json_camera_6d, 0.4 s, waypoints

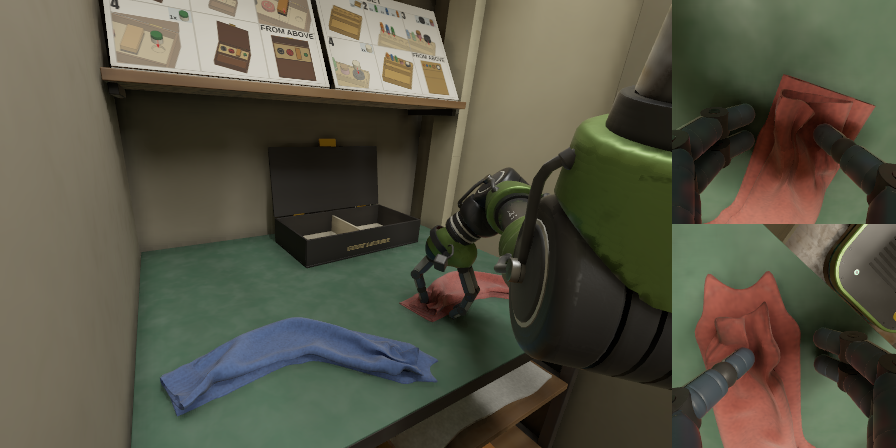R 463 149 663, -4 94 34, -28 31 -91, 45, tips 0 -32 146, 12 31 147, -12 31 147. L 203 152 616, -6 94 33, -80 -24 55, 45, tips 0 32 145, 12 -30 146, -12 -30 147. Base. Camera 355, 4 -95 -31
{"right": {"position": [0.463, 0.149, 0.663], "rotation": [0.960, 0.125, -0.249, -0.277, 0.314, -0.908], "gripper": 0.045, "thumb": [0.000, -0.032, 0.146], "index": [0.012, 0.031, 0.147], "middle": [-0.012, 0.031, 0.147]}, "left": {"position": [0.203, 0.152, 0.616], "rotation": [-0.599, 0.230, -0.767, -0.798, -0.242, 0.551], "gripper": 0.045, "thumb": [0.000, 0.032, 0.145], "index": [0.012, -0.030, 0.146], "middle": [-0.012, -0.030, 0.147]}, "base": [0.000, 0.000, 0.000]}

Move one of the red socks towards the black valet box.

{"right": {"position": [0.465, 0.121, 0.653], "rotation": [0.955, 0.133, -0.264, -0.293, 0.309, -0.905], "gripper": 0.046, "thumb": [0.000, -0.032, 0.146], "index": [0.012, 0.032, 0.147], "middle": [-0.012, 0.031, 0.147]}, "left": {"position": [0.205, 0.124, 0.607], "rotation": [-0.596, 0.233, -0.769, -0.801, -0.244, 0.547], "gripper": 0.047, "thumb": [0.000, 0.034, 0.145], "index": [0.012, -0.032, 0.146], "middle": [-0.012, -0.032, 0.147]}, "base": [0.000, 0.000, 0.000]}
